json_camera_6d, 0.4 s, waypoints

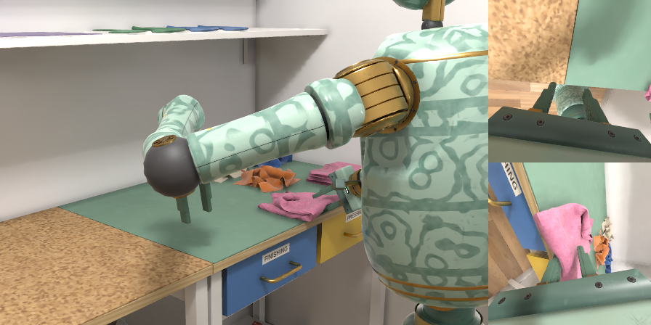R 203 104 1550, -65 37 67, -40 -91 12, 30. L -101 104 1243, 11 92 37, 68 -34 65, 51. Base. Camera 1312, 0 -97 -24
{"right": {"position": [0.203, 0.104, 1.550], "rotation": [-0.650, 0.188, -0.736, -0.400, -0.909, 0.121], "gripper": 0.030}, "left": {"position": [-0.101, 0.104, 1.243], "rotation": [-0.728, -0.174, 0.663, 0.675, -0.344, 0.652], "gripper": 0.051}, "base": [0.000, 0.000, 0.000]}

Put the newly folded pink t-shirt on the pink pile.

{"right": {"position": [0.206, 0.111, 1.548], "rotation": [-0.650, 0.190, -0.735, -0.403, -0.907, 0.122], "gripper": 0.017}, "left": {"position": [-0.101, 0.104, 1.244], "rotation": [-0.728, -0.174, 0.663, 0.675, -0.344, 0.652], "gripper": 0.051}, "base": [0.000, 0.000, 0.000]}
